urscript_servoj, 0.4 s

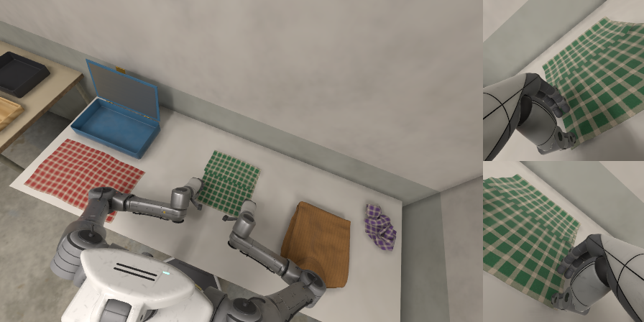R joints 30 47 -69 129 6 -85 83, 504 -153 833, 2 0 -100, 100 0 2, 34, tips 14 26 134, 25 76 135, 7 76 136, -11 77 131. L joints 28 36 -65 126 2 -92 77, 505 104 833, 2 0 -100, -100 0 -2, 35, tips 14 -26 134, 25 -76 135, 7 -76 135, -12 -77 131. Torso joints 756. Base. Camera 142 -114 1982, 48 6 -87, 36 -92 14
servoj([0.5311, 0.8257, -1.1993, 2.2514, 0.1024, -1.4808, 1.4478]) # right
rq_move(171) # right
set_thumb([0.014, 0.026, 0.134]) # right
set_index([0.025, 0.076, 0.135]) # right
set_middle([0.007, 0.076, 0.136]) # right
set_ring([-0.011, 0.077, 0.131]) # right
servoj([0.4824, 0.6317, -1.1258, 2.1962, 0.0419, -1.5974, 1.3431]) # left
rq_move(170) # left
set_thumb([0.014, -0.026, 0.134]) # left
set_index([0.025, -0.076, 0.135]) # left
set_middle([0.007, -0.076, 0.135]) # left
set_ring([-0.012, -0.077, 0.131]) # left
set_torso([0.756])
set_base([0.000, 0.000, 0.0000])

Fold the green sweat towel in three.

servoj([0.5275, 0.8312, -1.2130, 2.2287, 0.1007, -1.4509, 1.4559]) # right
rq_move(170) # right
set_thumb([0.015, 0.026, 0.134]) # right
set_ring([-0.011, 0.076, 0.131]) # right
servoj([0.4721, 0.6233, -1.1370, 2.1686, 0.0238, -1.5723, 1.3477]) # left
rq_move(171) # left
set_thumb([0.015, -0.026, 0.134]) # left
set_index([0.025, -0.075, 0.135]) # left
set_ring([-0.012, -0.076, 0.131]) # left
set_base([0.000, 0.000, -0.0001])
